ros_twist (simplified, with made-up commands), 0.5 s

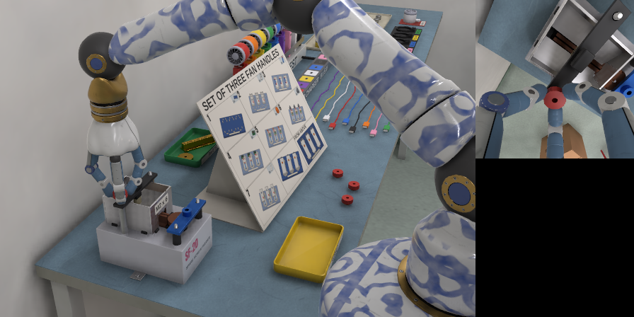R 627 81 168, 0 -1 -100, -95 -30 0, 20, tips 0 -19 147, 16 9 147, -14 9 146. Base. Camera -33 666 714, 50 -72 -49, -82 -57 0

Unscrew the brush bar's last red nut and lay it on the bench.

twist: {linear: {x: -0.052, y: -0.075, z: 0.025}, angular: {x: 0.00, y: 0.00, z: -0.19}}
gripper: {position: 0.005}
thumb: {thumb_x: 0.000, thumb_y: -0.007, thumb_z: 0.002}
index: {index_x: 0.008, index_y: 0.005, index_z: 0.005}
middle: {middle_x: -0.009, middle_y: 0.005, middle_z: 0.005}
cmd_vel: {linear: {x: 0.000, y: 0.000}, angular: {z: 0.000}}
